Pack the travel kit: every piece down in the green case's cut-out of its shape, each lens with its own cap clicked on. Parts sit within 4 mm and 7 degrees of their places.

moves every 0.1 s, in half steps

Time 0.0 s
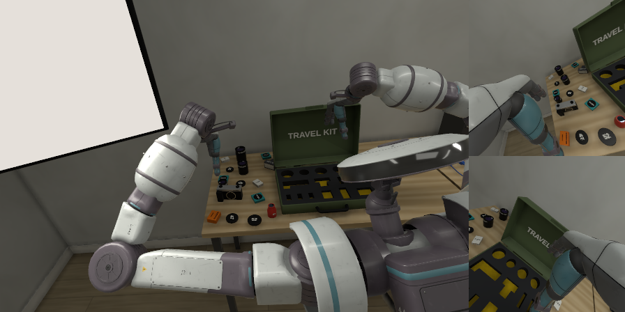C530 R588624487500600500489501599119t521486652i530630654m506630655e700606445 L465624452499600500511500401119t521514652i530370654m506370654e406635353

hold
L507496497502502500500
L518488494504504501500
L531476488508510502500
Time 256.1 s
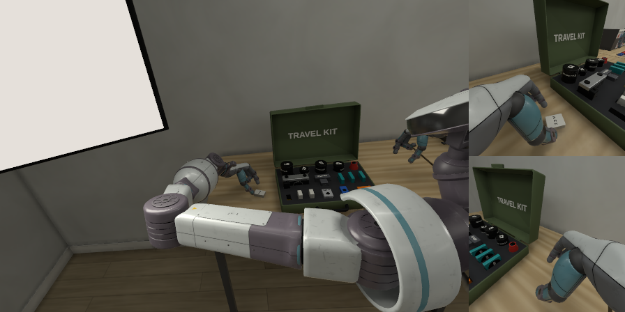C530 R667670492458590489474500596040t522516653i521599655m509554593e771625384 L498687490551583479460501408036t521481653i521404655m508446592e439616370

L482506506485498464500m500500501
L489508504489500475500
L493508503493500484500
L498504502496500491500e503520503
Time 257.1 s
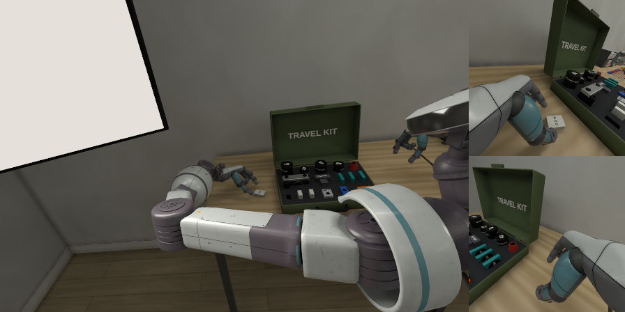C530 R667670492458590489474500596040t522516653i521599655m509554593e771625384 L496688491565571473460501408036t521481653i521404655m508446593e441624374

L505512497500504500500t500495500i500506500
L510520494498504500500t500495500
L512524492498504500500t500496500i501507500
L510522494500504500500t500496500i501507500
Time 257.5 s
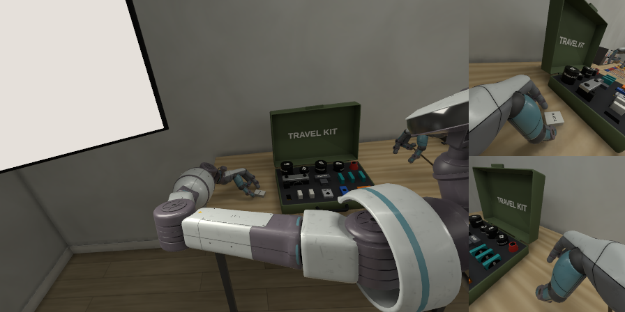C530 R667670492458590489474500596040t522516653i521599655m509554593e771625384 L498693489564571470457500410027t521475653i522411655m508446593e442625375

L507516495t500496500i501507500
L503508497t500496500i501507500
L500504498t500496500i501506500
L500502500t500496500i501506500
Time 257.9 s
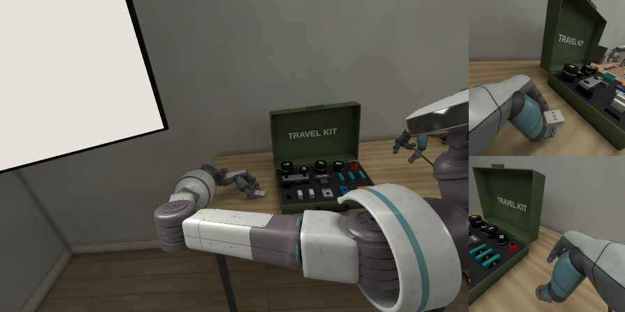C530 R667670492458590489474500596040t522516653i521599655m509554593e771625384 L499694489564571470457501410019t522471653i523418655m508446593e442627375

Lt500495500i500503500
Lt500496499i500505499
Lt500489497i501512496m500500497
Lt501483496i503519494m500501496
L500500500t501481495i503519494
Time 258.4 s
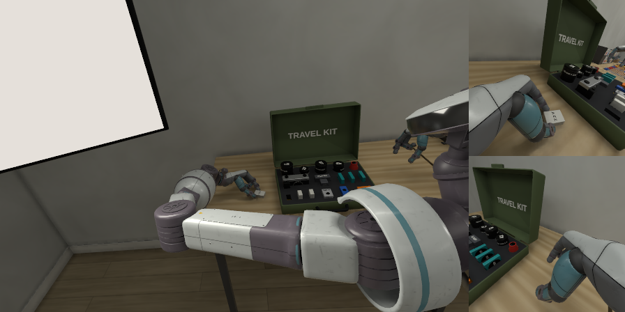C530 R667670492458590489474500596040t522516653i521599655m509554593e771625384 L499694489564571470457501410016t521470653i523421655m508446590e442627376

L500492500t502480495m500500496
L500480500m500500496
L505460497501498504500
L512442490506496511500m500500496
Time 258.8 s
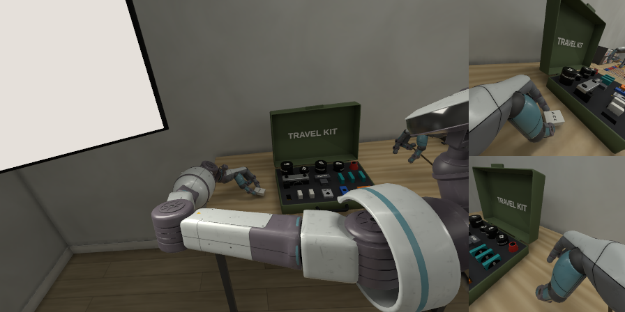C530 R667670492458590489474500596040t522516653i521599655m509554593e771625384 L499688489563572471458500409016t521469653i523421655m508446586e441625374

L529430480511494527500
L541430470516490540500m500500496e478436440
L548438467519488545500
L548450467517488545500m500500497
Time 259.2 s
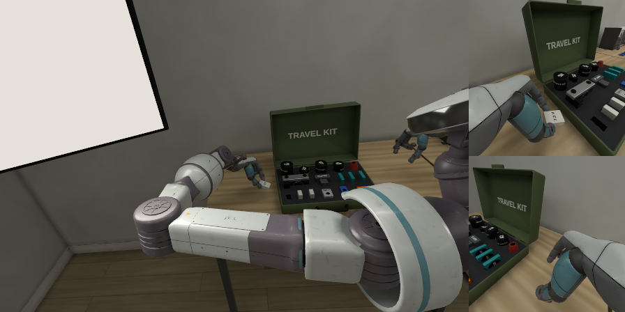C530 R667670492457590489474500596040t522516653i521599655m509554593e771625384 L507676483540590485465500406016t521469653i523421655m508446581e437613363

L548462469515490544500
L545466471515490544500t503481496m500499498
L547468471515488546500
L552468468513488552500e509466526
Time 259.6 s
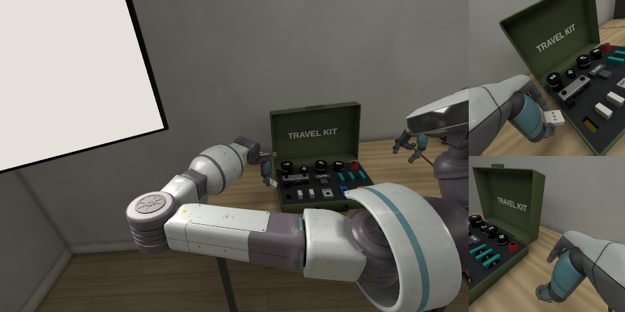C530 R667670492458590489474500596040t522516653i521599655m509554593e771625384 L516669476508600498474500403016t521469653i523421655m508445579e436606359

L559464464512486558500e518458557
L563464465513484564500e531452591
L565468465510484566500e551444624
L562478468509484563500
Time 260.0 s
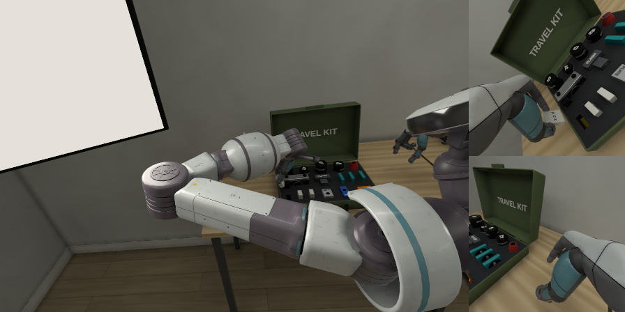C530 R667670492458590489474500596040t522516653i521599655m509554593e771625384 L528661468463593507485501401016t521469653i523421655m508445579e443596376

L558490470505484561500
L549508474503486554500
L540532478500490545500
L528548484499492533500
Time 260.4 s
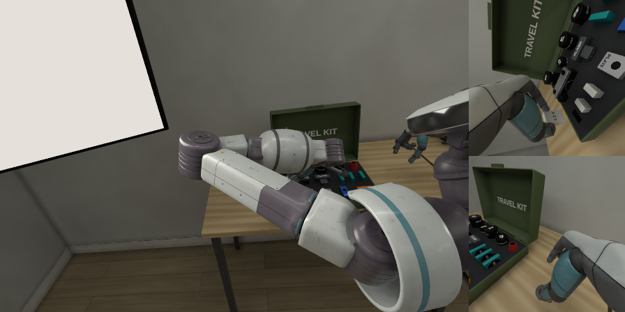C530 R667670492458590489474500596040t522516653i521599655m509554593e771625384 L536664463433574505494502400016t521469653i523421655m508445579e461589405

L514550491
L503544497497498505500
L498534500
L498524500500500502500
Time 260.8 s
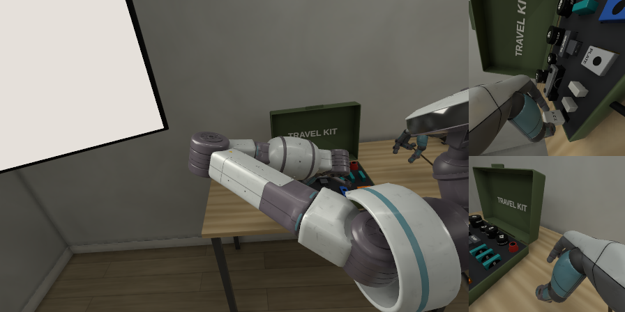C530 R667670492458590489474500596040t522516653i521599655m509554593e771625384 L537672462430571504495500400016t521469653i523421655m508445579e467594413

L500512500
L502506500
hold
hold
hold
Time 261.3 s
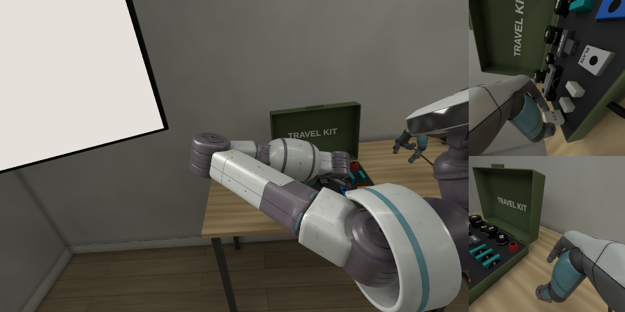C530 R667670492458590489474500596040t522516653i521599655m509554593e771625384 L537673462429570504495501400016t521469653i523421655m508445579e467596414

hold
hold
L500502502498500502500
L501504504497500503500e507494508
L501506504497500503500e514494511
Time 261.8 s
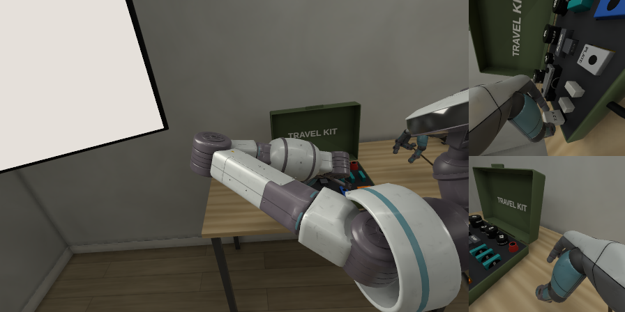C530 R667670492458590489474500596040t522516653i521599655m509554593e771625384 L537674463428569503495499400016t521469653i523421655m508445579e468595415

Re500500500 L501506504497500503500
L501508504
L500514500e507504506
L500508502e503498503
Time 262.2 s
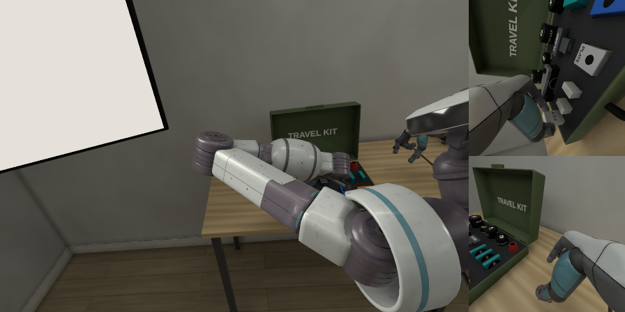C530 R667670492458590489474500596040t522516653i521599655m509554593e771625384 L537676463427569502495498400016t521469653i523421655m508445579e469596416

L500510500e502504502
L500506498
hold
hold
hold
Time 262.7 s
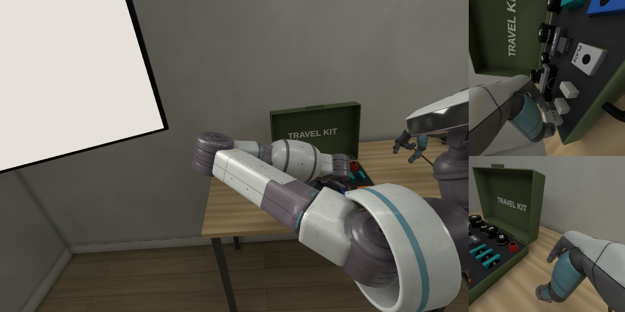C530 R667670492458590489474500596040t522516653i521599655m509554593e771625384 L537677463427569502495498400016t521470653i523421655m508445579e470596416

L500506500
L500512500
L500520500
L500526500
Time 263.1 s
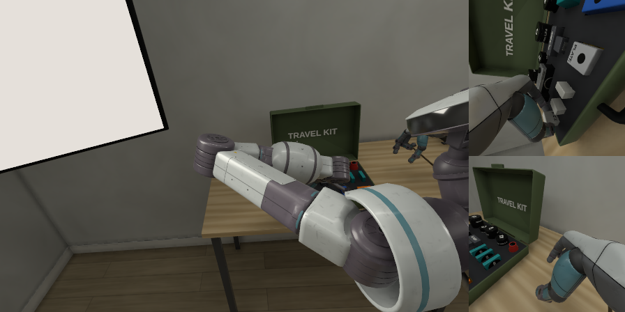C530 R667670492458590489474500596040t522516653i521599655m509554593e771625384 L537680463427569502495498400016t521470653i523421655m508445579e470598417

L500520500
L500510500
hold
L500502500
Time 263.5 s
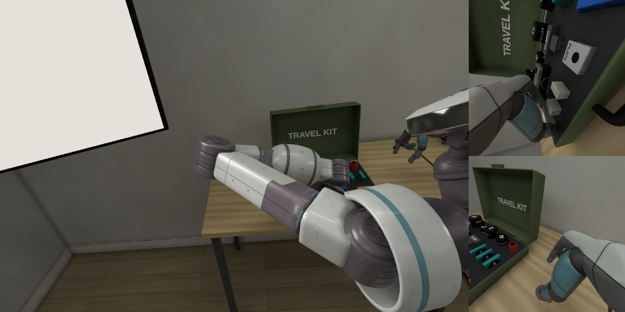C530 R667670492458590489474500596040t522516653i521599655m509554593e771625384 L537682463427569502495498400016t521469653i523421655m508445579e470600418

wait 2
L500500500t501490498i501509498
Lt501500500i500501500
Lt500501500i500499500
hold
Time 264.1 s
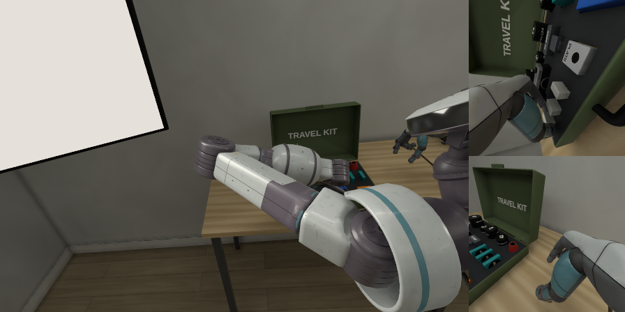C530 R667670492458590489474500596040t522516653i521599655m509554593e771625384 L537682463427569502495498400019t521471653i523419655m508445579e470600418

Lt500501500i500499500
hold
Lt500505500i499495500m500500501
L500496500t501507500i499489499m500501506
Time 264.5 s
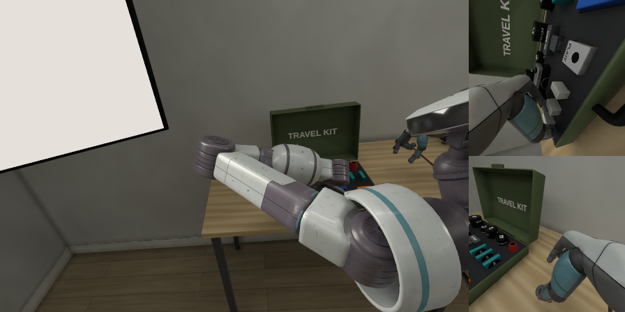C530 R667670492458590489474500596040t522516653i521599655m509554593e771625384 L537682463427569502495498400023t521474653i523416655m508445580e470600418

L500484500t501505500i499491499m500500507
L498470500500500498500t500501500m500500507e492480490
L492458498500500492500t500498500i500499500m500500507e474472470
L484448499499502484500m500500506e455470445
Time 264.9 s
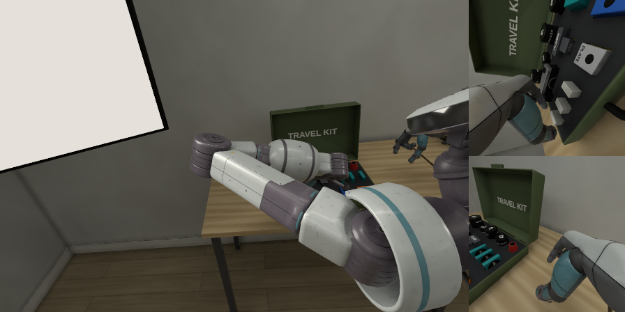C530 R667670492457590489474500596040t522516653i521599655m509554593e771625384 L536675463430572502495498400029t522476653i522409654m508446589e468596414

L470436496500506473500t500498500m500500503e426478406
L460428493498508463500m500500503e409484372
L459434493498506461500
L464448494499506465500
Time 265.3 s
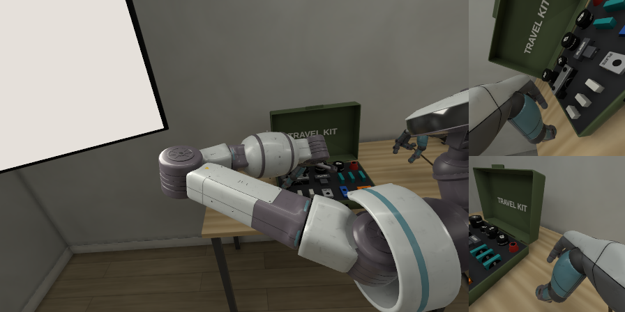C530 R667670492457590489474500596040t522516653i521599655m509554593e771625384 L529662462451587505489499401027t522475653i522409654m508446593e451593391

L476466499499504475500
L485484501499502484500
L492494500500502492500
hold
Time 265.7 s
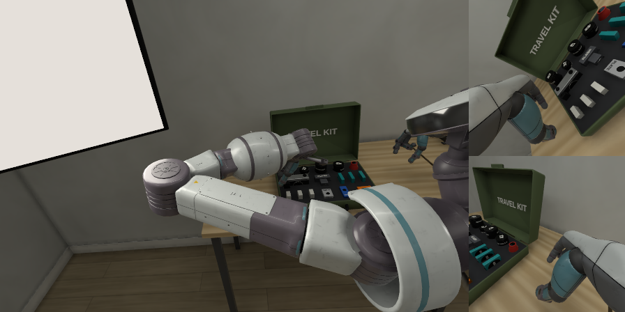C530 R667670492457590489474500596040t522516653i521599655m509554593e771625384 L527658462460592505487500401027t522475653i522409654m508446593e444595378

L498500500500500498500
hold
hold
hold
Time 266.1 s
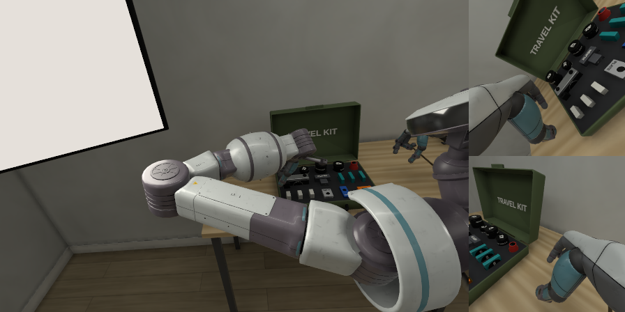C530 R667670492458590489474500596040t522516653i521599655m509554593e771625384 L526658462461592505487500401027t522475653i522409654m508446593e443595377

hold
hold
hold
hold
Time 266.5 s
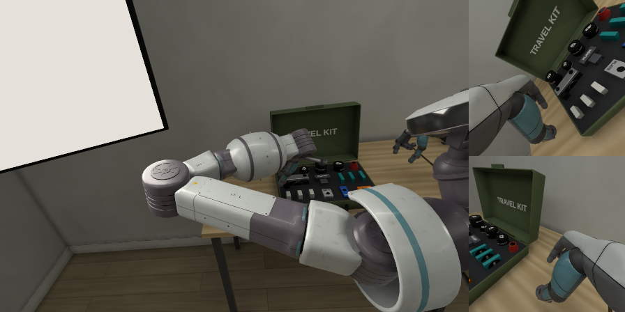C530 R667670492458590489474500596040t522516653i521599655m509554593e771625384 L526658462461592505487500401027t522475653i522409654m508446593e443595377

hold
hold
hold
hold
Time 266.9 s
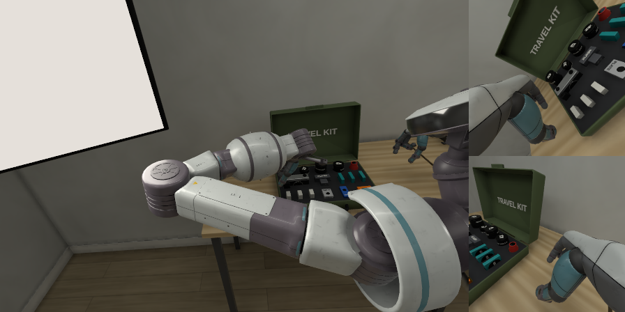C530 R667670492458590489474500596040t522516653i521599655m509554593e771625384 L526658462461592505487500401027t522475653i522409654m508446593e443595377

done
